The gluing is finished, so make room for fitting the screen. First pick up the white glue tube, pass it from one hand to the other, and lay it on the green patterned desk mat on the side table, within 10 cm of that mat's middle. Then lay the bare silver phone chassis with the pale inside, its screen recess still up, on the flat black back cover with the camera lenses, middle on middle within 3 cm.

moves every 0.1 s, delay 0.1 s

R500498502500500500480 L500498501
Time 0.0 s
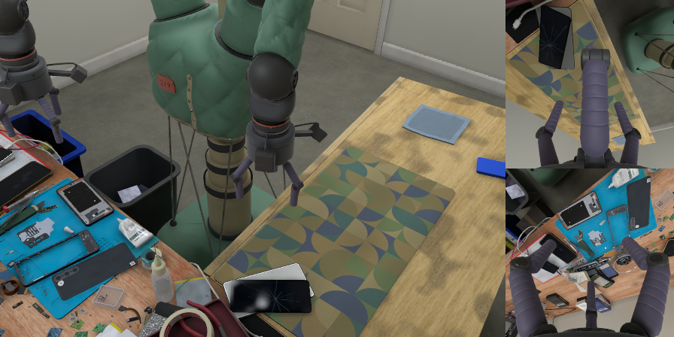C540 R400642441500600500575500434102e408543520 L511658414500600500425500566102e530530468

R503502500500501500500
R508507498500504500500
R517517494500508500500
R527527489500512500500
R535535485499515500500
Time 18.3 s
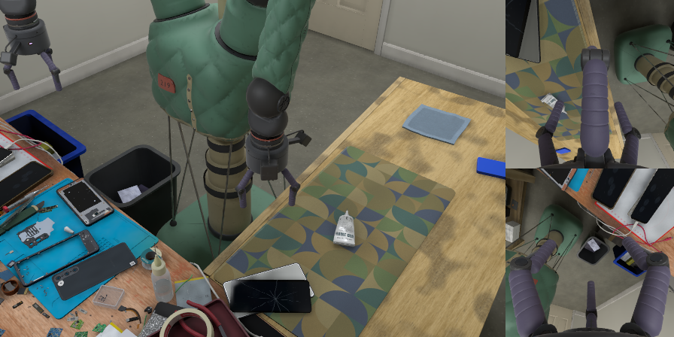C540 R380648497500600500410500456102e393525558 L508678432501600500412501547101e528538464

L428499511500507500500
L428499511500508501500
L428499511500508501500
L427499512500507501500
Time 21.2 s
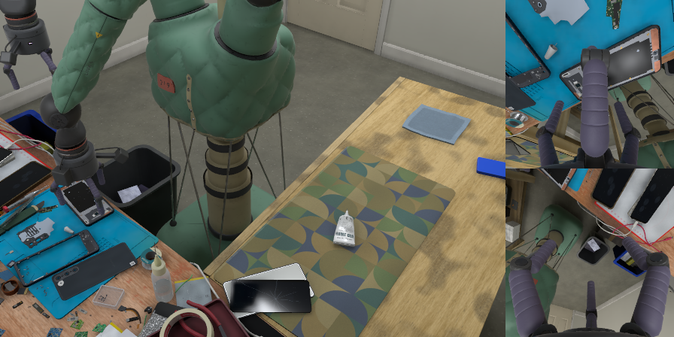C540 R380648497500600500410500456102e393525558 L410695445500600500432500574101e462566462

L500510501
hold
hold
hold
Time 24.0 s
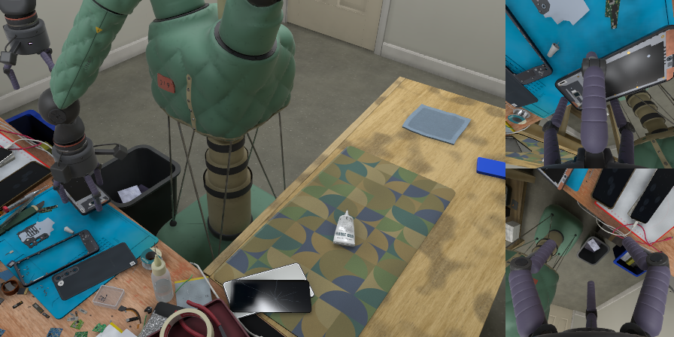C540 R380648497500600500410500456102e393525558 L410692445500600500432500574086e462563463

hold
L502498498500497500500
L504496494500493500500
L507493488500486500500
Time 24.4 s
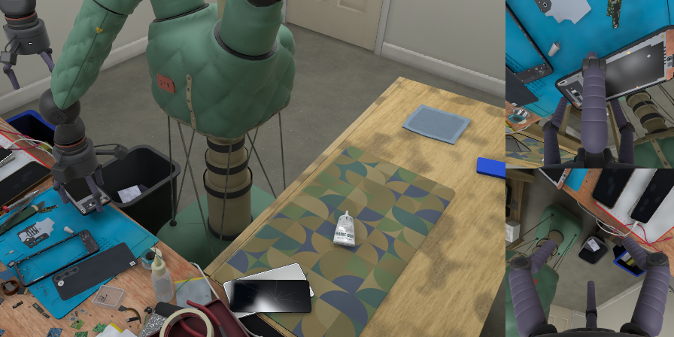C540 R380648497500600500410500456102e393525558 L410692445500600500431500573086e463563463

L510491483500481501500
L512490480501477501500
L513490478501475500500
L514492478501475500500
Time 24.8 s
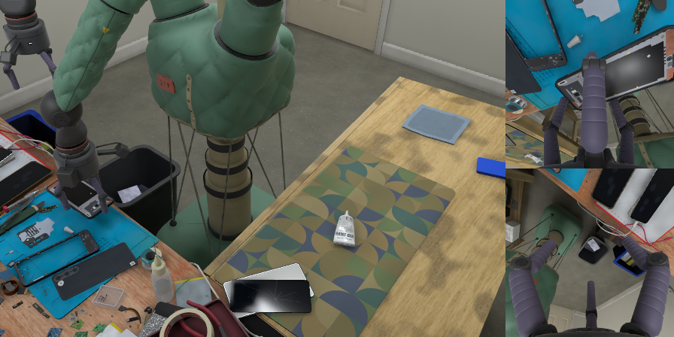C540 R380648497500600500410500456102e393525558 L413689439500600501418499557086e466562461

L514494477501475499500
L514496477500475500500
L513497476500474500500
L514498476500474500500
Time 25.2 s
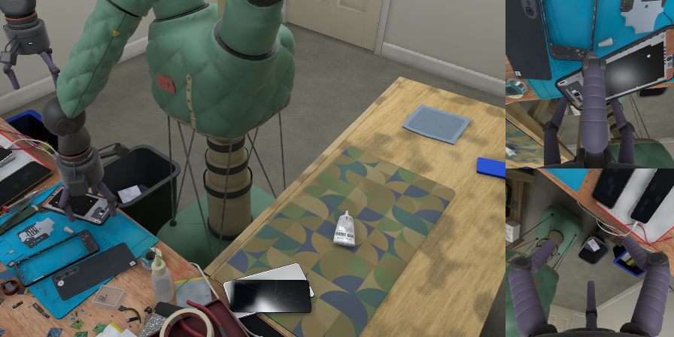C540 R380648497500600500410500456102e393525558 L417688432500600502405499531086e470562458

L514498476501474500500
L514498476501474500500
L514498477501474500500
L514498476500475500500
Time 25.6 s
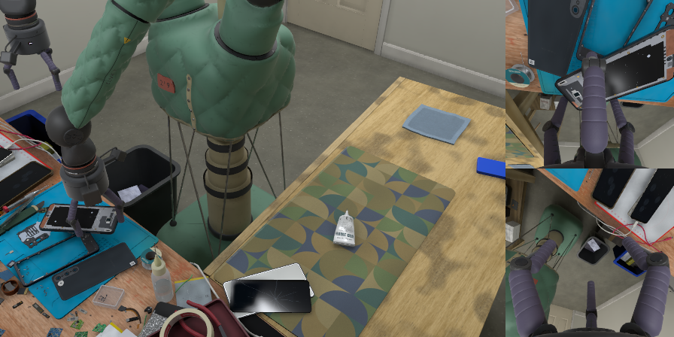C540 R380648497500600500410500456102e393525558 L422688424499600503400499502086e473564455

L514499477500475500500
L514501477500475500500
L513503478501474500500
L513506479501474500500
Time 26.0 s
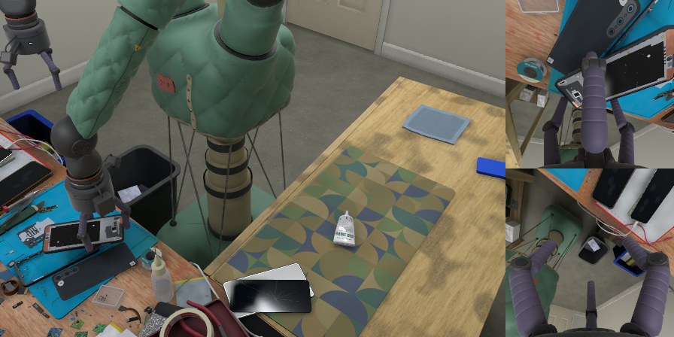C540 R380648497500600500410500456102e393525558 L426688416498600503403499474086e477565453

L512509479501475500500
L511513481500478500500
L509517485500481500500
L506520491500487500500
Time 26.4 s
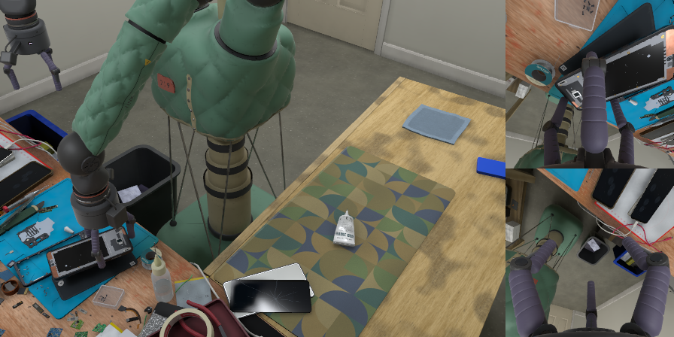C540 R380648497500600500410500456102e393525558 L430692409498600504414500449086e479570450

L503520496
L501516499
L500510500
hold
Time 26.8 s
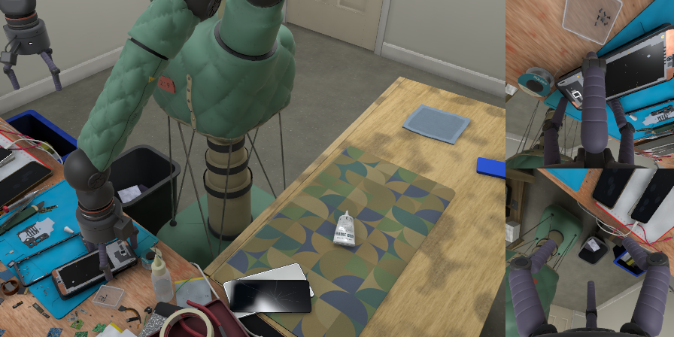C540 R380648497500600500410500456102e393525558 L431699407497600504419500442086e479576448

L501501501
hold
hold
hold
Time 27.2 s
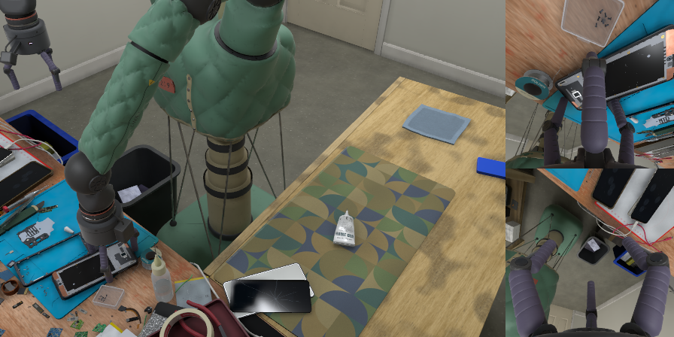C540 R380648497500600500410500456102e393525558 L431700407497600503419500442086e478577448

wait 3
L500498502
hold
hold
L500499501500500500510
L500499501500500500508
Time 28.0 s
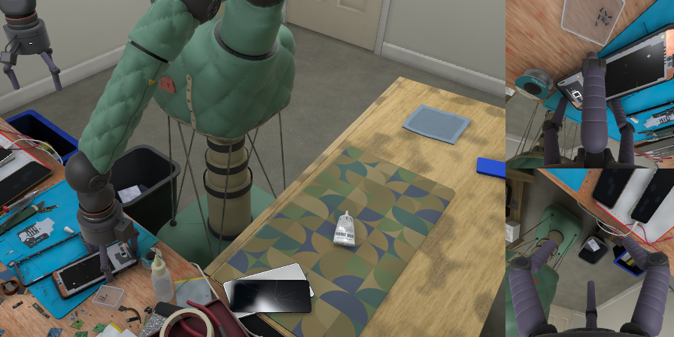C540 R380648497500600500410500456102e393525558 L431700407497600504419500442086e478577448

hold
hold
hold
hold
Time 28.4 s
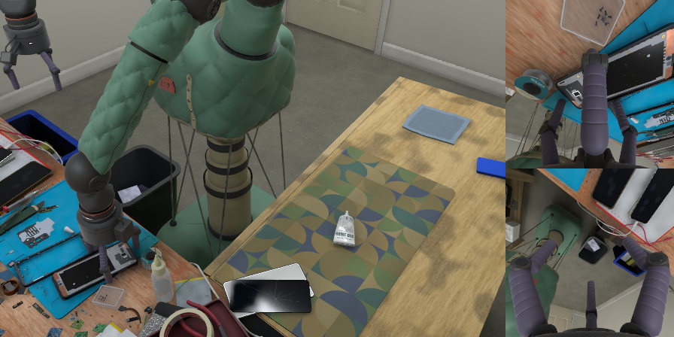C540 R380648497500600500410500456102e393525558 L431700407497600504419500442094e478577448

L500496501
L500492501
L500484501500500500507
L501474501
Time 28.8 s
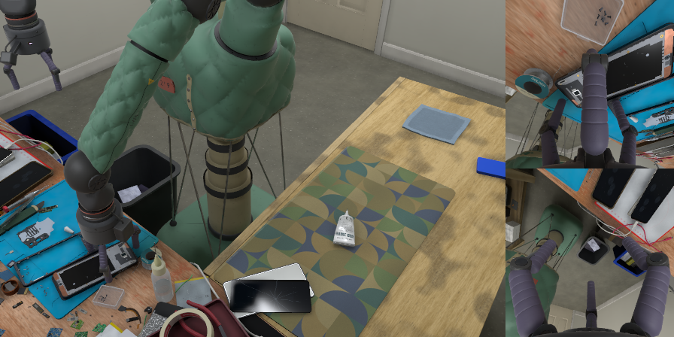C540 R380648497500600500410500456102e393525558 L430699407497600504419500442094e478577448

L501462500499500499500
L500452500498500499500
L500446501498500498500
L500443501498500498500
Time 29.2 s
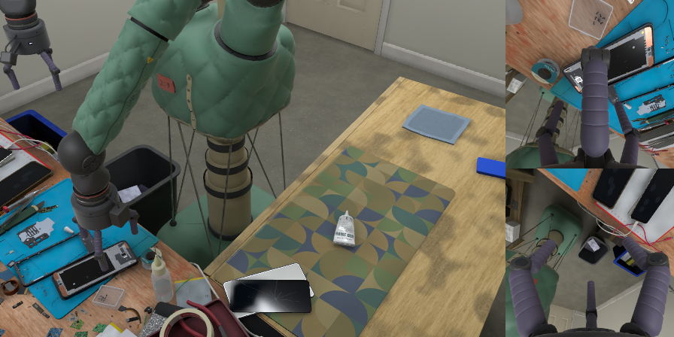C540 R380648497500600500410500456102e393525558 L431687407498600502419500442101e480569450

L501448501498500498500
L501459501
L501473501
L500485501
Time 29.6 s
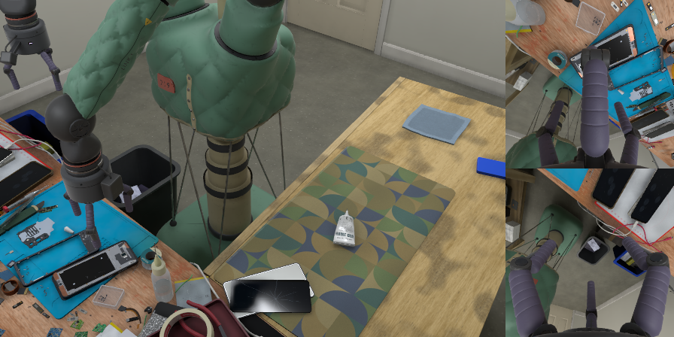C540 R380648497500600500410500456102e393525558 L431672407500600500419500442101e482558454

hold
hold
hold
hold
